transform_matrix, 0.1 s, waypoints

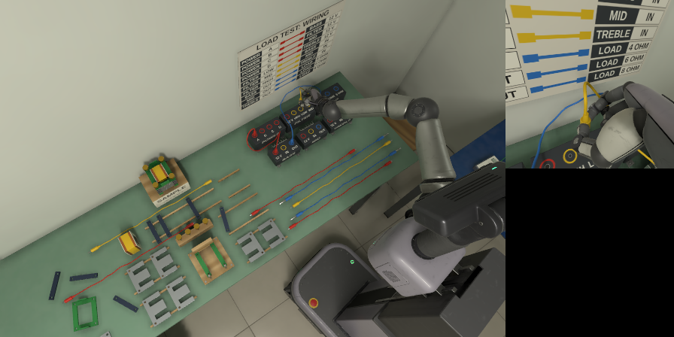R 678 -252 150, 56 34 -76, 50 -86 -2, 1, tips 16 29 90, 16 47 92, 6 38 52, -8 36 47. Base. Camera 224 442 1329, 28 -28 -92, -68 -73 1
matrix: 0.660 0.503 0.557 0.678 0.373 -0.864 0.338 -0.252 0.652 -0.015 -0.758 0.150; gripper: 0.001; thumb: 0.016 0.029 0.090; index: 0.016 0.047 0.092; middle: 0.006 0.038 0.052; ring: -0.008 0.036 0.047
base: 0.000 0.000 0.000

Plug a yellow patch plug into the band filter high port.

matrix: 0.646 0.471 0.600 0.690 0.307 -0.881 0.361 -0.241 0.699 -0.049 -0.713 0.107; thumb: 0.018 0.045 0.081; index: 0.019 0.031 0.080; middle: 0.006 0.038 0.053; ring: -0.008 0.035 0.048
